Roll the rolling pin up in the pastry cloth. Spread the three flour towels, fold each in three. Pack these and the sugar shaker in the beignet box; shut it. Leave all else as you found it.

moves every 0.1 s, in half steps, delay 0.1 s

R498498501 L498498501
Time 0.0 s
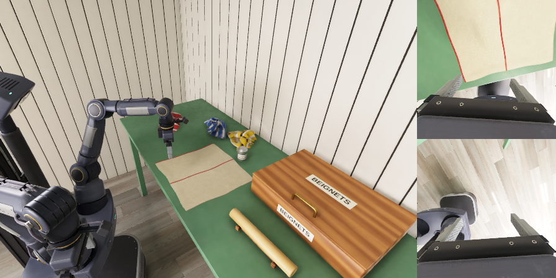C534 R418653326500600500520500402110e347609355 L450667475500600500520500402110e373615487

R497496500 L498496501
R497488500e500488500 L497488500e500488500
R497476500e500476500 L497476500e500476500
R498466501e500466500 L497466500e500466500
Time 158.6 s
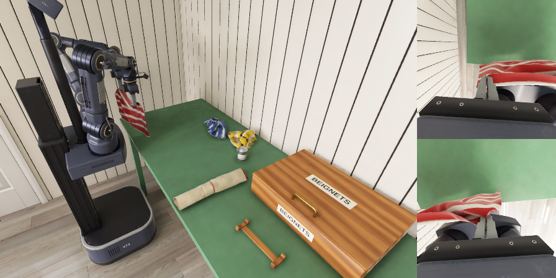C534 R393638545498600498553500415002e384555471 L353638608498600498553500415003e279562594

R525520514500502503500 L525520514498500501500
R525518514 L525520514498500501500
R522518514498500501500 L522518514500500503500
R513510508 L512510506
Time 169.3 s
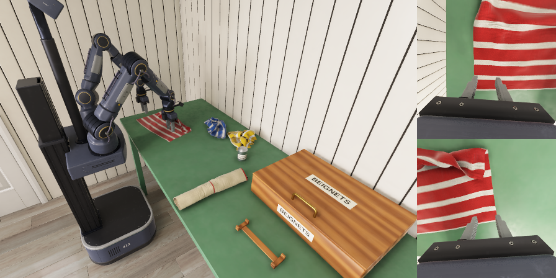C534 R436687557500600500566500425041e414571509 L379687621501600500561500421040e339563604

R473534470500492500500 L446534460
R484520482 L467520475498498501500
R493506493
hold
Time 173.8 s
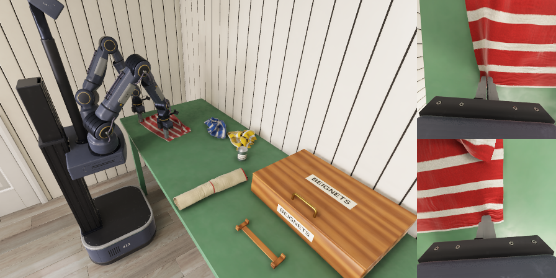C534 R429699555500600500569500428000e415575515 L374699611500600500564500423003e349567602

R499474498 L497472500
R499476498 L500476500
R499484498 L499484498
L499494498
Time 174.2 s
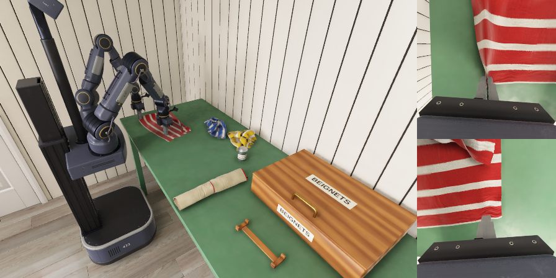C534 R429694555500600500570500428000e413572512 L374694611500600500564500423003e344563600

hold
hold
hold
R500502497500500500516 L504502492
R502502496500500500532 L511506487
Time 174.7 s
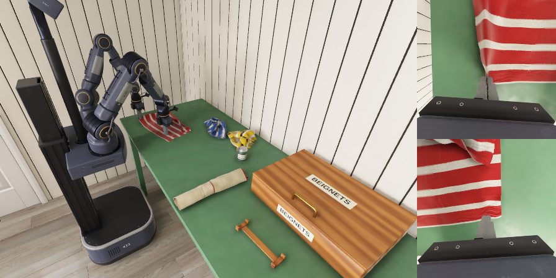C534 R429693555500600500570500428000e413572511 L374693611500600500564500423003e344563600

R504502495 L514508485
R505502494500500500540 L511508485
R504502492500500500540 L511506485
R503502493500500500527 L511506485
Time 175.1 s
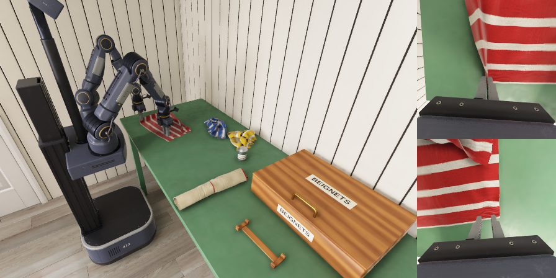C534 R430694554500600500570500428035e414572511 L377695607500600500564500423003e348564598

hold
hold
hold
hold
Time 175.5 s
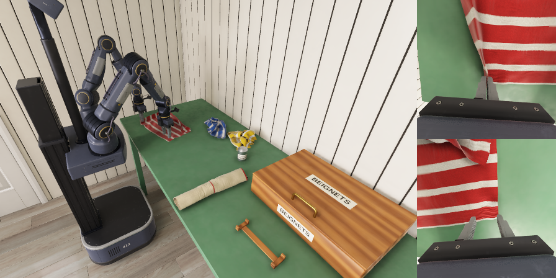C534 R431694554500600500570500428047e414572511 L378696606500600500564500423003e349565597

hold
R499508498
R496518498
R496522498
R497520500
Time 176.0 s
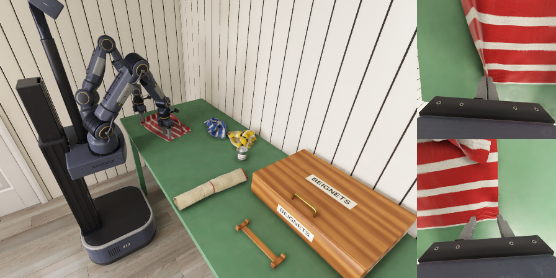C534 R431696554500600500569500428047e415573512 L378696606500600500564500423003e349565597

R497516500
R497510500
R497508500
R499508498
